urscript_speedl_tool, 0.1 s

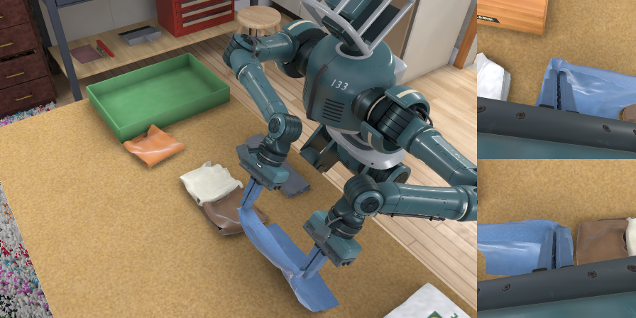R 26 818 712, -40 86 -31, -63 -1 77, 2. L 148 805 513, -44 86 -25, -50 -1 86, 2. Base. Camera 999, 0 69 73, 100 -1 0

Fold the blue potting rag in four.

speedl(in_tool([0.077, 0.016, 0.101, 0.06, 0.04, -0.11]), a=5) # right
rq_move(245) # right
speedl(in_tool([0.090, -0.004, 0.105, 0.00, 0.00, 0.00]), a=5) # left
rq_move(245) # left
set_base([0.000, 0.000, 0.00])
